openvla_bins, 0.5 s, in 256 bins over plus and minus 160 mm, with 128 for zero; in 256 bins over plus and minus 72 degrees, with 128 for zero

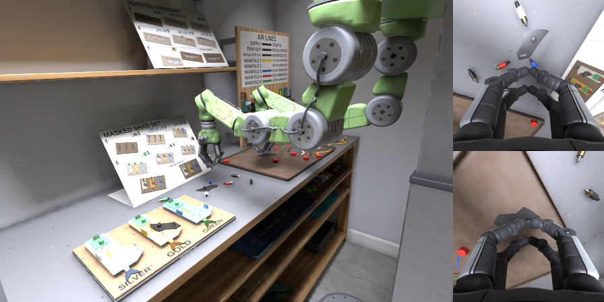R 169 1 1163, 5 95 29, -97 12 -21, 7, tips 18 -11 147, 18 11 146, -18 6 146, -18 -6 146. L -61 51 1037, 6 95 29, -94 -5 34, 0, tips 18 8 146, 18 -6 146, -18 -7 146, -18 7 146. Base. Camera 439, -6 -95 -29

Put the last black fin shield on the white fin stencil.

128 128 128 128 128 128 0 128 128 128 128 128 128 128 128 128 128 128 128 104 140 107 124 57 106 61 128 135 128 128 120 128 128 119 128 128 136 128 128 128 128
